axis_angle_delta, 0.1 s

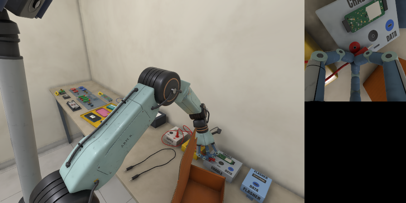R 567 -72 47, 3 -39 -92, -82 -53 20, 2, tips 0 -11 132, 5 3 127, -9 6 132. Base. Camera -26 -288 629, 61 67 -43, 74 -67 1

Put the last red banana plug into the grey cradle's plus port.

position: 0.0 0.0 0.2; gripper: 0.0; thumb: 0.0 0.3 -0.2; index: 0.0 0.0 0.2; middle: 0.5 -0.3 -0.3
base: 0.0 0.0 0.0
